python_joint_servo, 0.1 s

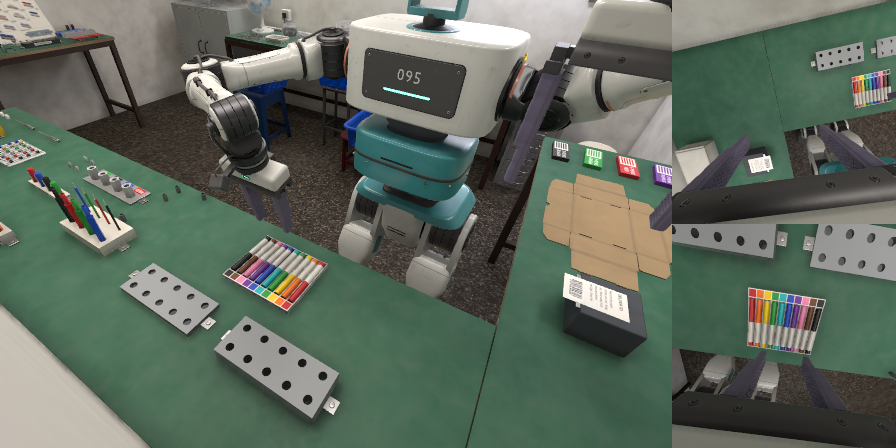R joints 80 38 -80 104 96 -103 -117, 386 -160 144, -24 -2 -97, 6 -100 0, 65. L joints 151 54 -119 98 -54 108 -139, 379 311 414, 0 0 -100, 0 -100 0, 128. Torso joints 340. Base. Camera 769 253 604, -64 -42 -65, -57 82 3
right.servo_j([1.404, 0.665, -1.390, 1.815, 1.677, -1.793, -2.038])
right.gripper.move(0.065)
left.servo_j([2.629, 0.948, -2.078, 1.715, -0.947, 1.878, -2.432])
left.gripper.move(0.128)
torso.move(0.340)
base.move(0.000, 0.000, 0.000)

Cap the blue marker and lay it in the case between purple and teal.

finish()
